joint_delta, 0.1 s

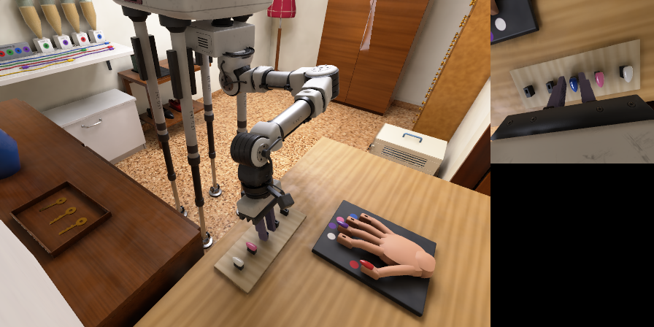R joints -6 103 95 94 92 85 -94, 706 -350 843, 26 3 -96, 10 -99 0, 25. Torso joints 526. Base. Camera 926 -665 1353, -54 57 -62, 72 70 2

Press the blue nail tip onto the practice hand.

R499499501501501499499475 B500500500
